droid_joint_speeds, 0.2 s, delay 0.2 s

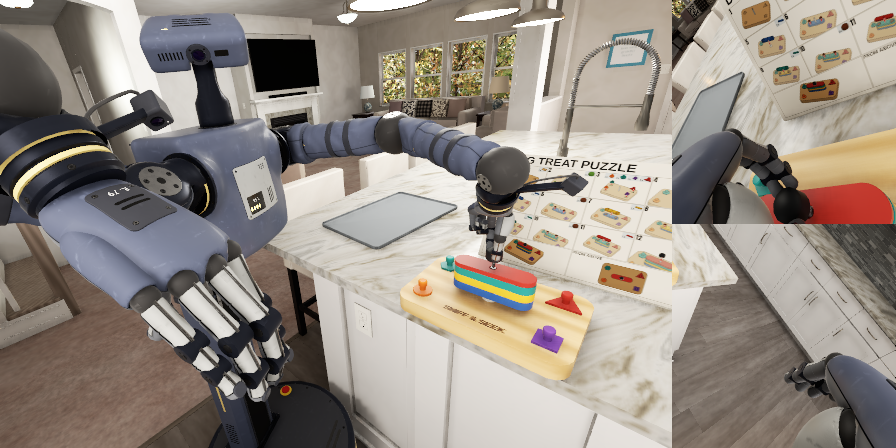R joints 45 124 -29 122 112 -58 14, 366 -440 1233, 0 0 -100, 100 0 0, 96, tips 15 -12 123, 21 106 124, 4 106 125, -13 107 122, -28 104 102. L joints 96 -4 -102 49 79 -113 138, 618 56 1069, 0 0 -100, -1 -100 0, 25, tips 15 -26 124, 24 -65 125, 6 -66 125, -10 -42 56, -22 -41 51. Torso joints 758. Base. Camera 540 -584 1409, -35 85 -40, 94 34 -9

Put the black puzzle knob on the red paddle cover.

[0.00, 0.01, 0.00, 0.01, 0.00, 0.00, 0.00, 0.00, 0.000, 0.000, 0.000, 0.000, 0.000, 0.000, 0.000, 0.000, 0.000, 0.000, 0.000, 0.000, 0.000, 0.000, 0.000, -0.04, 0.01, 0.00, 0.03, -0.02, 0.02, 0.03, 0.90, 0.000, 0.000, 0.000, 0.000, 0.000, 0.000, 0.000, 0.000, 0.000, 0.000, 0.000, 0.000, 0.000, 0.000, 0.000, 0.000, 0.000, 0.000, 0.00]
